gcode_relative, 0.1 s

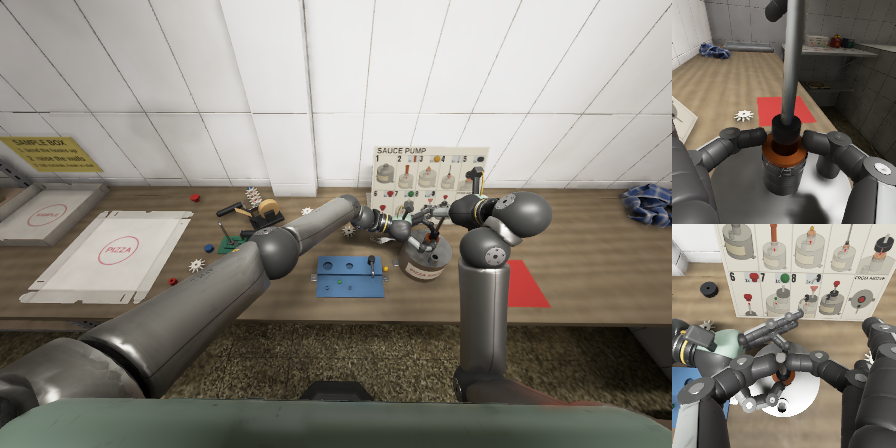R 559 -294 1126, 72 4 -69, 10 -99 4, 4, tips 0 -14 129, 23 79 144, 0 8 131, -23 79 144. L 553 -300 1015, -21 -97 -13, -98 21 0, 30, tips 0 25 129, 23 -103 129, 0 -23 131, -23 -103 129. Base. Camera 133 -1 1560, 65 1 -76, 1 -100 0

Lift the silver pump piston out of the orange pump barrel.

T1 G91 G1 X0.0 Y-0.1 Z7.6 A0.0 B0.0 C0.0 S0.0
T2 G91 G1 X0.0 Y0.0 Z0.0 A0.0 B0.0 C0.0 S28.6
